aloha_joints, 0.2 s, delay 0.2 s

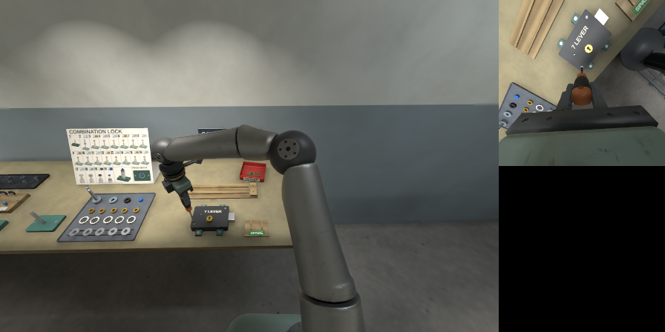R joints -5 51 66 86 -49 74 -57, 456 395 209, 2 -1 -100, -72 -69 0, 31. Torso joints 529. Camera 16 150 749, 76 1 -65, 1 -100 0
[-0.092, 0.891, 1.144, 1.499, -0.849, 1.299, -0.999, 0.28, 0.529]

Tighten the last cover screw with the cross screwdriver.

[-0.183, 0.811, 0.950, 1.472, -0.689, 1.236, -0.134, 0.20, 0.529]
